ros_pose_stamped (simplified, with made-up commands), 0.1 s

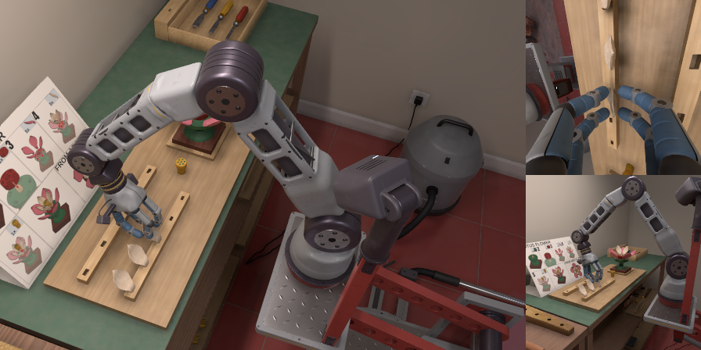R 718 93 83, -43 2 -90, 90 -4 -43, 12, tips 18 -13 147, 18 15 146, -18 14 147, -18 -14 147. Base. Camera 356 687 1147, 11 -62 -78, -96 -28 9
pose: {position: {x: 0.7181, y: 0.0926, z: 0.0834}, orientation: {x: -0.704, y: -0.674, z: 0.151, w: 0.162}}
gripper: {position: 0.0121}
thumb: {thumb_x: 0.0183, thumb_y: -0.0133, thumb_z: 0.1467}
index: {index_x: 0.0184, index_y: 0.0148, index_z: 0.1463}
middle: {middle_x: -0.0184, middle_y: 0.0141, middle_z: 0.1467}
ring: {ring_x: -0.0184, ring_y: -0.0136, ring_z: 0.1470}
base: {forward: 0.0000, left: 0.0000, turn_left: 0.000}

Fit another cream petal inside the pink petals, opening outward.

pose: {position: {x: 0.7154, y: 0.0929, z: 0.0781}, orientation: {x: -0.705, y: -0.674, z: 0.151, w: 0.162}}
gripper: {position: 0.0047}
thumb: {thumb_x: 0.0183, thumb_y: -0.0084, thumb_z: 0.1467}
index: {index_x: 0.0184, index_y: 0.0109, index_z: 0.1463}
middle: {middle_x: -0.0184, middle_y: 0.0091, middle_z: 0.1467}
ring: {ring_x: -0.0184, ring_y: -0.0077, ring_z: 0.1470}
base: {forward: 0.0000, left: 0.0001, turn_left: 0.000}
